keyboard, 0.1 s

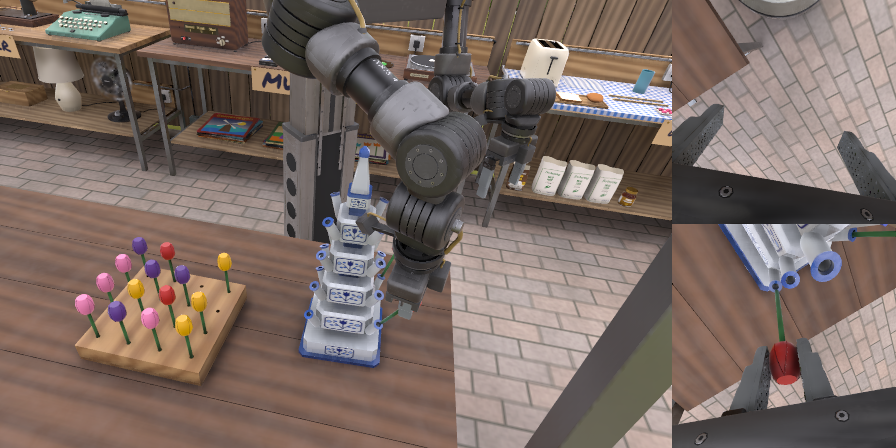R 148 476 453, 11 97 21, 42 -24 88, 26. L 411 469 830, 0 100 0, 82 0 58, 110. Camera 691, 4 59 81, 100 -7 0

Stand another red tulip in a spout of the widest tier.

R> a1 f1 w1 x6
